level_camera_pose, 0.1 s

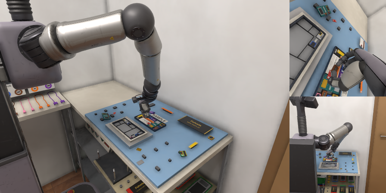R -5 428 731, 9 98 -15, -37 18 91, 8, tips 15 24 91, 15 52 92, 6 37 54, -8 34 48. Base. Camera 486, -1 40 92, 100 2 0
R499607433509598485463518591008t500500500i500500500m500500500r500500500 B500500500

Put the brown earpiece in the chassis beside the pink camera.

R490608412513597478446525580000t500506497i501492496
